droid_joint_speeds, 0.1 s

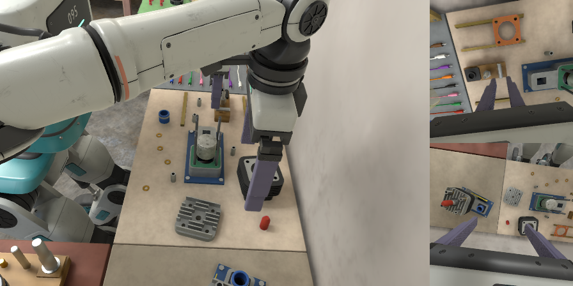R joints 129 42 -117 82 -63 95 -145, 500 -280 256, 0 0 -100, 0 100 0, 128. L joints 113 29 -122 103 -73 67 -115, 451 136 67, 1 0 -100, 2 -100 0, 28. Torso joints 279. Base. Camera 417 -621 644, 4 71 -70, 100 2 8

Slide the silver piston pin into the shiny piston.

[0.01, 0.01, 0.00, 0.01, 0.00, 0.00, 0.01, 0.00, -0.10, 0.00, -0.05, 0.01, -0.11, -0.10, 0.03, 0.78, 0.000, 0.000, 0.000, 0.00]
